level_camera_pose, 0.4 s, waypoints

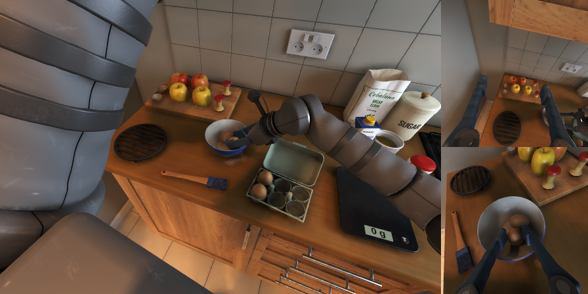R 47 472 470, -54 73 41, 58 -3 81, 35. L -303 83 500, 27 43 86, 96 -1 -29, 124. Camera 1426, 0 73 68, 100 0 0
R512618367446573541558497581035 L424521375527543586596499471124

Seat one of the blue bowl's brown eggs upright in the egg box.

R522583350447575540559498581032
